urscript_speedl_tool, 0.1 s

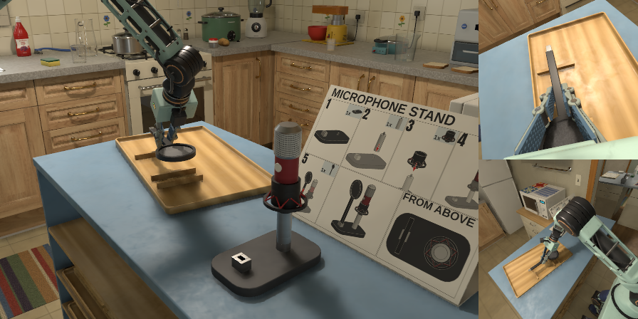R -198 401 1133, -28 79 55, 89 0 45, 17. Base. Camera 490, 0 37 93, 100 0 0

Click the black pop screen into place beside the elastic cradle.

speedl(in_tool([-0.046, -0.009, -0.079, -0.09, -0.06, -0.23]), a=5)
rq_move(254)
set_base([0.000, 0.000, 0.00])
